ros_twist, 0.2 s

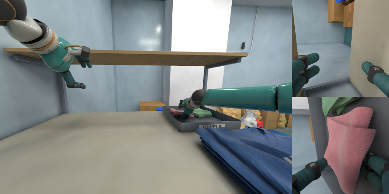R 788 -300 45, 85 -4 -53, -53 3 -85, 42, tips 0 -30 145, 12 29 147, -12 29 146. L 586 183 263, 91 -6 -40, -40 3 -92, 70, tips 0 44 145, 12 -43 147, -12 -43 146. Base. Head -6 9. Camera 194 -9 235, 98 -10 -15, -10 -99 0

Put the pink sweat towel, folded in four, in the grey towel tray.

right_twist: {linear: {x: 0.011, y: 0.001, z: 0.019}, angular: {x: 0.00, y: 0.00, z: 0.00}}
right_gripper: {position: 0.043}
right_thumb: {thumb_x: 0.000, thumb_y: 0.000, thumb_z: 0.000}
right_index: {index_x: 0.000, index_y: 0.000, index_z: 0.000}
right_middle: {middle_x: 0.000, middle_y: 0.000, middle_z: 0.000}
left_twist: {linear: {x: 0.000, y: 0.000, z: 0.000}, angular: {x: 0.00, y: 0.00, z: 0.00}}
left_gripper: {position: 0.070}
left_thumb: {thumb_x: 0.000, thumb_y: 0.000, thumb_z: 0.000}
left_index: {index_x: 0.000, index_y: 0.000, index_z: 0.000}
left_middle: {middle_x: 0.000, middle_y: 0.000, middle_z: 0.000}
cmd_vel: {linear: {x: 0.000, y: 0.000}, angular: {z: 0.00}}
head: {pan: 0.00, tilt: 0.00}
